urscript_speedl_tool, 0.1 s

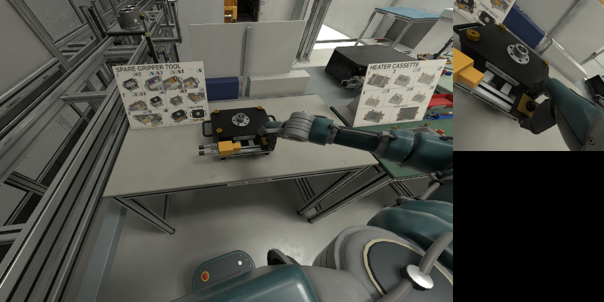R 177 489 432, -2 100 5, -12 -5 99, 38, tips 15 20 124, 24 72 125, 6 73 124, -11 43 56, -22 42 51. Base. Head -17 52. Camera 1423, 0 79 62, 100 0 0

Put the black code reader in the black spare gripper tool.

speedl(in_tool([0.000, 0.006, -0.036, 0.00, 0.00, 0.00]), a=5)
rq_move(194)
set_thumb([0.000, 0.000, 0.000])
set_index([0.000, 0.000, 0.000])
set_middle([0.000, 0.000, 0.000])
set_ring([0.000, 0.000, 0.000])
set_little([0.000, 0.000, 0.000])
set_base([0.000, 0.000, 0.00])
set_head([0.00, 0.00])
